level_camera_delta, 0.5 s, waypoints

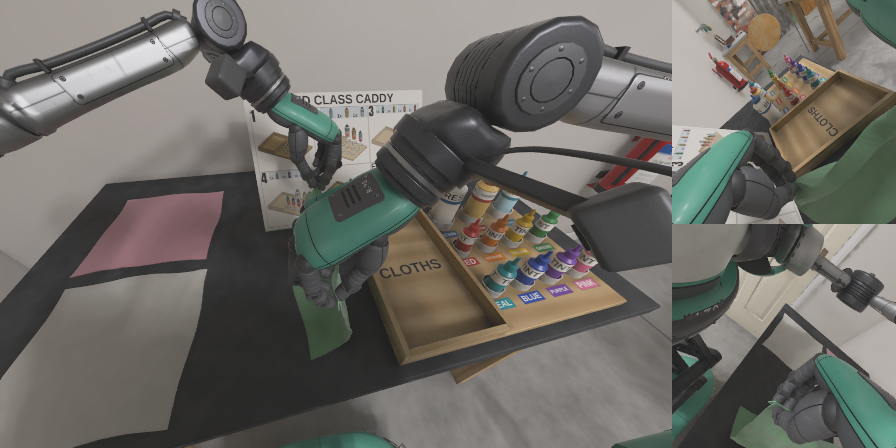R 6 222 125, -1 100 1, -97 0 -23, 0, tips 16 41 123, 21 55 125, 4 55 124, -13 50 122, -28 52 109. L -25 215 331, 0 100 0, -99 0 -16, 0, tips 15 -40 123, 22 -53 126, 4 -52 125, -13 -47 122, -27 -49 109. Base. Head -9 31. Camera 400, 2 69 72, 100 -3 0

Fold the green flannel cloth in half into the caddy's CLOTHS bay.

R534454510t501513495i499491497m500497499r500500500l500500500 L521452507501493500500t502486495i498510496m501503498r500500500l500500500 B500500500
